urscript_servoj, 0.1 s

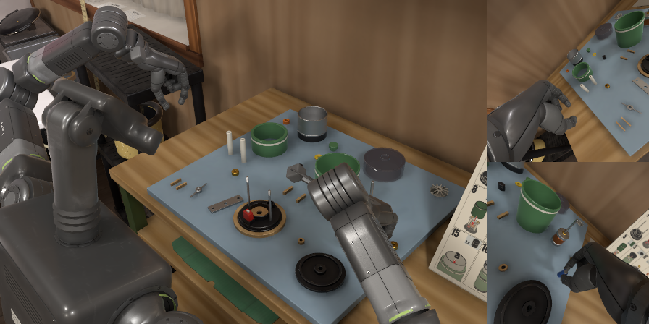R joints 99 58 -63 124 -112 94 -121, 491 -219 68, 0 0 -100, 100 2 0, 0, tips 15 37 124, 16 59 125, 7 44 64, -10 41 57, -21 40 52. L joints 148 70 -96 114 99 -86 34, 449 291 195, 0 0 -100, -98 21 0, 11, tips 15 -28 124, 15 -65 125, 6 -44 74, -10 -40 66, -22 -39 59. Torso joints 149. Base. Camera -84 -587 745, 52 62 -59, 74 -67 -6
servoj([1.7273, 1.0047, -1.0997, 2.1636, -1.9462, 1.6337, -2.1049]) # right
rq_move(255) # right
set_thumb([0.015, 0.037, 0.124]) # right
set_index([0.016, 0.059, 0.125]) # right
set_middle([0.007, 0.044, 0.064]) # right
set_ring([-0.010, 0.041, 0.057]) # right
set_little([-0.021, 0.040, 0.052]) # right
servoj([2.5812, 1.2150, -1.6710, 1.9831, 1.7331, -1.5049, 0.5967]) # left
rq_move(225) # left
set_thumb([0.015, -0.028, 0.124]) # left
set_index([0.015, -0.065, 0.125]) # left
set_middle([0.006, -0.044, 0.074]) # left
set_ring([-0.010, -0.040, 0.066]) # left
set_little([-0.022, -0.039, 0.059]) # left
set_torso([0.149])
set_base([0.000, 0.000, 0.0000])

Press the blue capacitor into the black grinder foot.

servoj([1.7894, 0.9157, -1.0800, 2.1351, -1.8925, 1.6872, -2.1095]) # right
set_thumb([0.016, 0.050, 0.119]) # right
set_index([0.018, 0.046, 0.121]) # right
set_middle([0.007, 0.045, 0.063]) # right
set_ring([-0.011, 0.042, 0.057]) # right
set_little([-0.021, 0.041, 0.052]) # right
rq_move(227) # left
set_index([0.015, -0.066, 0.125]) # left
set_middle([0.006, -0.044, 0.075]) # left
set_little([-0.021, -0.039, 0.059]) # left
set_base([0.000, 0.000, 0.0002])
